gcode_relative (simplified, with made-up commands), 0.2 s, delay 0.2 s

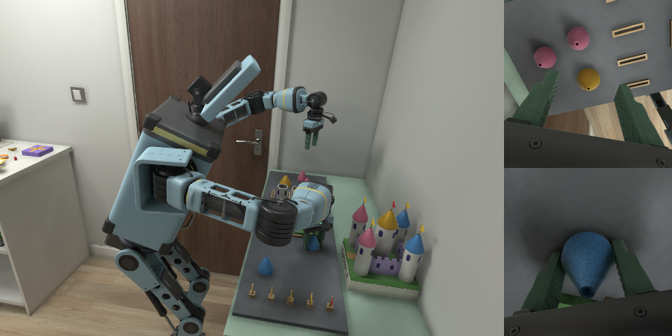R 525 -162 889, 0 -1 -100, -94 -34 0, 48. L 576 284 1114, 0 1 -100, -62 -78 0, 58. Base. Camera 258 -1063 1570, 4 92 -40, 100 -2 5

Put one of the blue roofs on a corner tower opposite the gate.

T1 G91 G1 X-0.1 Y0.1 Z26.1 A0.2 B0.3 C-0.2 S44.3
